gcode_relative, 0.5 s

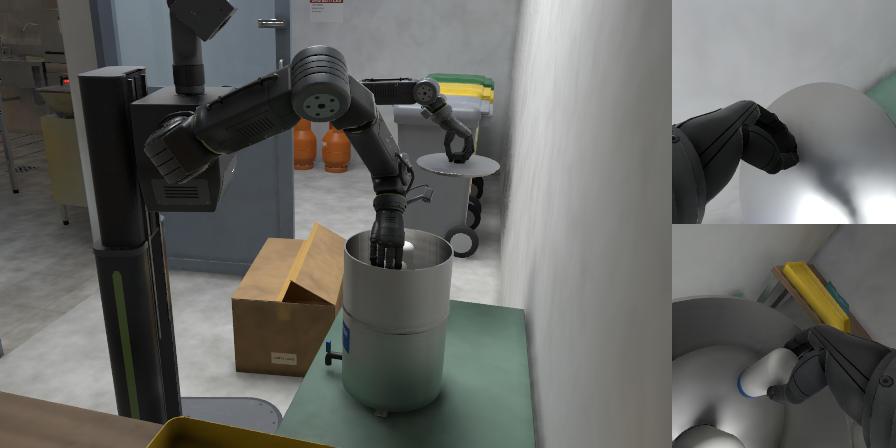R 478 -228 291, 0 0 -100, -10 -99 0, 45, tips 10 12 104, 17 70 105, 3 69 106, -11 60 102, -23 62 92. L 705 288 387, 0 -1 -100, -97 26 0, 18, tips 12 -23 104, 18 -55 105, 4 -53 105, -10 -48 102, -23 -50 92. Base. Camera 346 -1242 772, 2 94 -35, 100 -1 1

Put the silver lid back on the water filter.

T1 G91 G1 X0.4 Y-0.2 Z4.6 A-0.1 B0.1 C34.1 S53.4
T1 M100 (thumb) -1.5 -14.9 1.1
T1 M100 (index) 0.0 10.7 0.5
T1 M100 (middle) -1.0 9.1 0.7
T1 M100 (ring) -0.4 7.5 0.2
T1 M100 (little) 0.0 7.0 0.0
T2 G91 G1 X0.3 Y0.5 Z-0.3 A0.0 B0.0 C0.0 S2.9
